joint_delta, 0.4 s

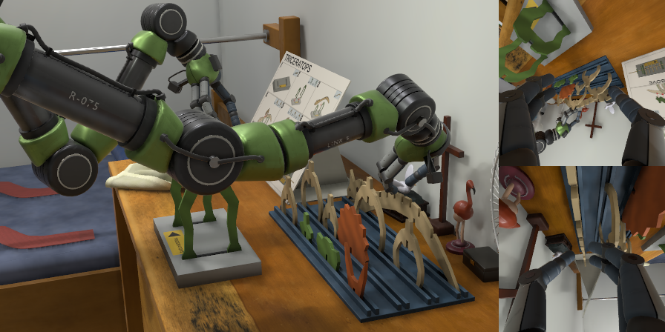R joints -10 49 50 25 -53 -164, 798 20 136, 0 59 -81, -100 0 0, 20, tips 0 -19 145, 12 18 147, -12 18 147. L joints 20 16 127 7 -105 -136, 538 295 208, 23 -46 -86, 68 70 -20, 79, tips 0 49 145, 12 -48 147, -12 -47 147. Torso joints 705. Base. Camera 205 -1095 593, 25 91 -32, 96 -28 -4

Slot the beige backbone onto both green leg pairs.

R499495483503522488494t500504499i500496500m500497500 L500500500500500500501t500500500i500500500m500500500 B500500500
